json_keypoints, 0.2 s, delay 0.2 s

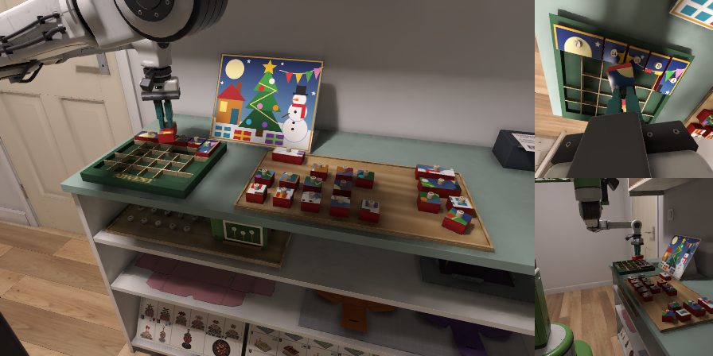R 675 273 111, -1 0 -100, 42 -91 0, 12. Base. Camera -86 -238 467, 82 23 -52, 27 -96 0
{"arm": {"points": [676.0, 272.7, 230.8, 668.7, 287.0, 110.8, 681.9, 258.3, 110.7]}, "base": [0.0, 0.0, 0.000]}

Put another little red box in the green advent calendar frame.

{"arm": {"points": [663.6, 363.4, 226.1, 661.2, 373.5, 106.1, 665.1, 353.9, 106.1]}, "base": [0.2, 0.0, 0.000]}
